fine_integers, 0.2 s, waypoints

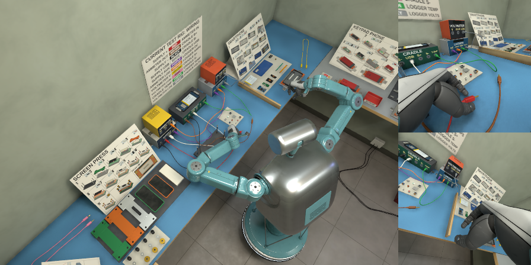R 469 -309 223, 0 4 -100, 100 -7 -1, 11, tips 15 29 124, 15 65 125, 6 44 74. L 529 10 15, -4 -61 -79, -100 7 0, 11, tips 15 -28 124, 15 -65 126, 6 -43 74. Base. Camera -104 716 1474, 45 -29 -85, -55 -83 -1
46891,-30933,22327,-22716,-21237,-390,1078,1502,2867,12435,1495,6531,12525,621,4359,7431,52927,982,1453,17716,-18925,6069,1103,1542,-2823,12430,1519,-6525,12588,620,-4327,7415,0,0,0

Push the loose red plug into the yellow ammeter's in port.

46889,-30929,22328,-22712,-21233,-392,1045,1517,2872,12436,1480,6498,12517,660,4376,7437,52922,1000,1370,17738,-18903,6087,1109,1559,-2805,12412,1514,-6581,12548,604,-4352,7389,1,28,1
